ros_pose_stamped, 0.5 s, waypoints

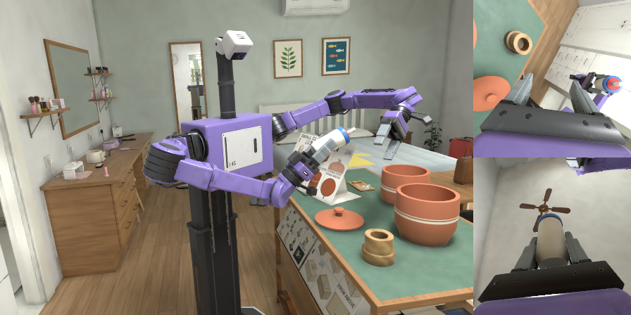R 502 -9 403, 41 61 67, -83 56 0, 51. L 558 229 344, 0 -72 -70, -7 -70 71, 74. Base. Camera 1015 -785 601, -74 63 -25, 66 75 -6
right_pose: {position: {x: 0.5016, y: -0.0088, z: 0.4026}, orientation: {x: -0.190, y: 0.357, z: 0.428, w: 0.808}}
right_gripper: {position: 0.0508}
left_pose: {position: {x: 0.5579, y: 0.2291, z: 0.3436}, orientation: {x: 0.921, y: -0.034, z: 0.013, w: 0.388}}
left_gripper: {position: 0.0744}
base: {forward: 0.0000, left: 0.0000, turn_left: 0.000}

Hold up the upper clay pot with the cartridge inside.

right_pose: {position: {x: 0.5659, y: -0.1061, z: 0.4171}, orientation: {x: -0.096, y: 0.476, z: 0.217, w: 0.847}}
right_gripper: {position: 0.0408}
left_pose: {position: {x: 0.5280, y: 0.4322, z: 0.2434}, orientation: {x: 0.983, y: 0.092, z: 0.004, w: 0.159}}
